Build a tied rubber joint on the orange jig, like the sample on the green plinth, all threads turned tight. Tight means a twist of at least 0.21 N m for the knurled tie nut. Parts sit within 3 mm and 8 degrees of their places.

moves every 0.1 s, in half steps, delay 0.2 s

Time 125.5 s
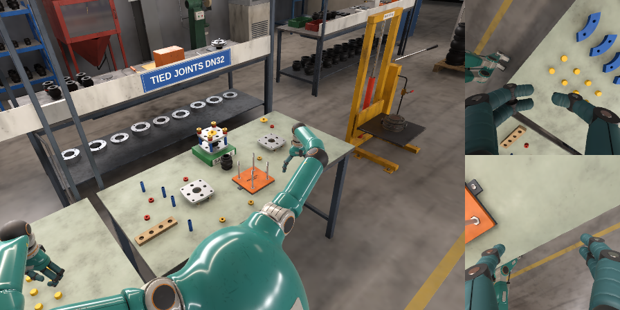C535 R577755587500600500597500524120t500431645i512568647m488568647e582689513 L347720399500600500402500518024t500522629i512480630m488480631e380671333

B492468520
B492466522
B492465523
B491463524
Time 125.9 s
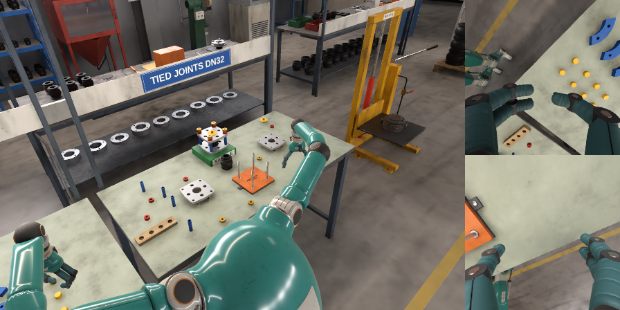C535 R577755598500600500596500530120t500431645i512568647m488568647e586689524 L358720397500600500401500512024t500522629i512480630m488480631e395671333

B491462525
B490461525
B490461525
B490460525
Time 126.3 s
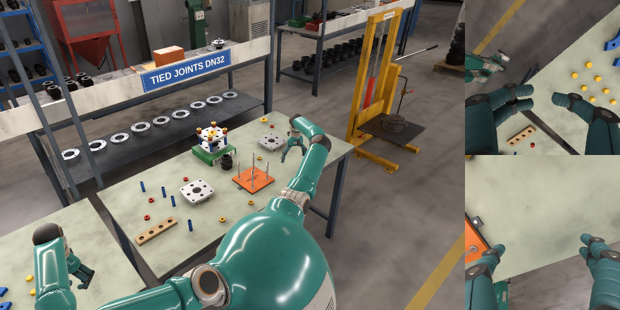C535 R577755612500600500593500536120t500431645i512568647m488568647e591689539 L373720396500600500400500505024t500522629i512480630m488480631e414671335

B491460526
B491460526
B490460526
B490460526
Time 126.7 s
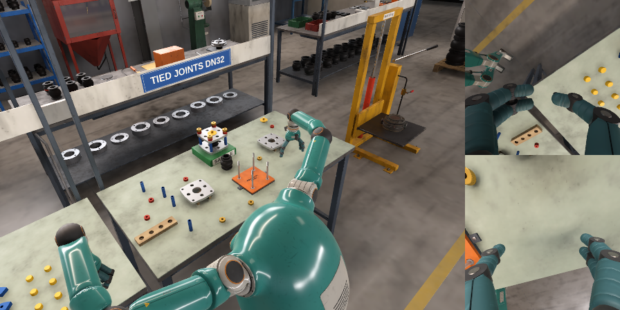C535 R575755626500600500590500544120t500431645i512568647m488568647e595689555 L389720395500600500400500497024t500522629i512480630m488480631e435671337

B491461525
B491462524
B491463524
B491465523
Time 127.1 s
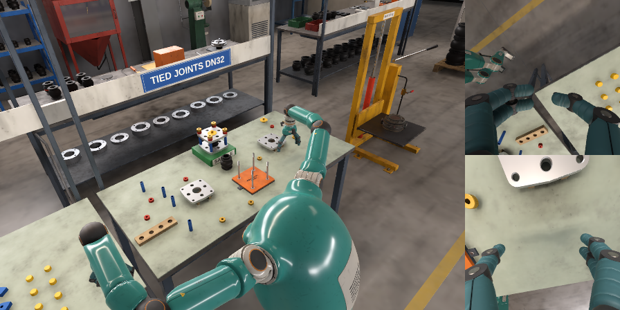C535 R573755641500600500586500550120t500431645i512568647m488568647e598689571 L405720396500600500401500490024t500522629i512480630m488480631e455671342

B491466522
B492467521
B493469520
B493472519
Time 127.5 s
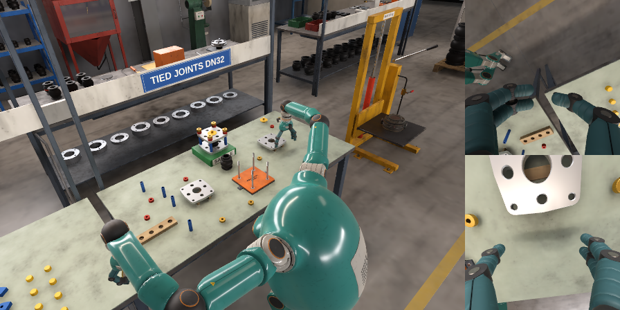C535 R569755654500600500583500556120t500431645i512568647m488568647e600689586 L419720398500600500402500483024t500522629i512480630m488480631e473671347

B493474517
B494476516
B494478514
B495480512
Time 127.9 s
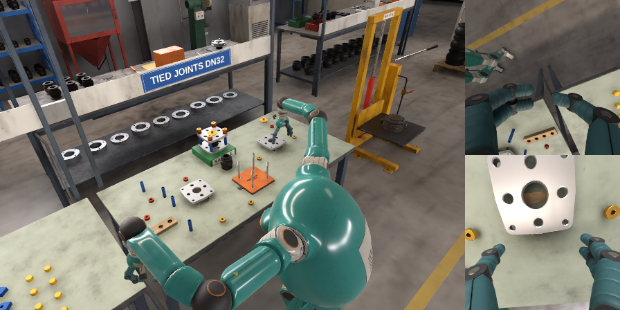C535 R566755664500600500579500561120t500431645i512568647m488568647e600689598 L430720400500600500403500477024t500522629i512480630m488480631e487671352

B496483511
B497486509
B497490507
B498492505
